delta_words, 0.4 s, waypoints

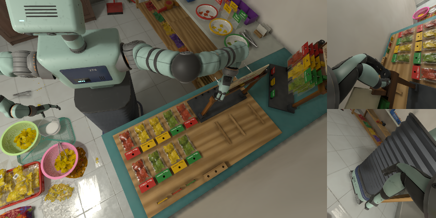R -693 1007 411, 0 100 -1, 77 1 63, 81, tips 13 -10 103, 18 89 104, 3 90 105. L 284 666 375, 0 100 0, 16 0 99, 23, tips 13 -22 104, 17 -59 106, 3 -55 105. Base. Camera 1749, 4 91 41, 100 -4 0

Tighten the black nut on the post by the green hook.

R right 0 tipaway 0 L left 1 away 1 ccw 40 open 6t500502500i500497500m500496500 B500500500
